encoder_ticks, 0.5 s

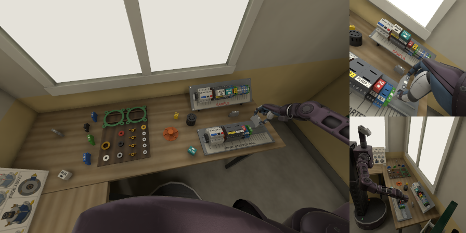R joints 64 74 -86 81 109 -34 -20, 497 -382 147, -4 17 -98, 97 26 0, 27, tips 13 11 105, 13 63 106, 6 38 53, -9 35 47, -18 35 42. Torso joints 716. Base. Camera 121 2 666, 56 5 -83, 8 -100 0
2779,2892,1066,2973,3290,1664,1826,27,13,11,105,13,63,106,6,38,53,-9,35,47,-18,35,42,716,0,0,2048

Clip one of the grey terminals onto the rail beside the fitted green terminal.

2678,2820,1073,2805,3486,1704,1578,12,14,25,103,14,49,103,6,38,53,-9,35,47,-18,35,42,716,0,0,2048
